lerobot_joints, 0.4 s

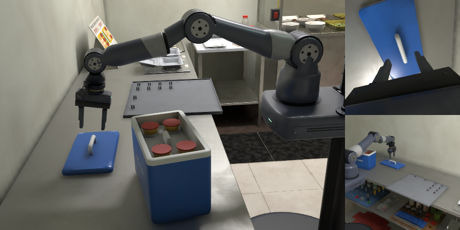R joints -5 78 21 -1 71 -85, 773 55 110, 16 0 -99, 99 -1 16, 61. Torso joints 582. Base. Camera 541 1224 629, -3 -92 -39, -100 5 -4
{"j1.pos": -4.5, "j2.pos": 78.5, "j3.pos": 21.3, "j4.pos": -0.6, "j5.pos": 70.6, "j6.pos": -85.0, "grip.pos": 55, "t1.pos": 581.6, "forward.pos": 0.0, "left.pos": 0.0, "turn_left.pos": 0.0}

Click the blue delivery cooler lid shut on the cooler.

{"j1.pos": -4.6, "j2.pos": 79.8, "j3.pos": 21.7, "j4.pos": -0.9, "j5.pos": 68.6, "j6.pos": -85.6, "grip.pos": 55, "t1.pos": 581.6, "forward.pos": 0.0, "left.pos": -0.1, "turn_left.pos": 0.0}
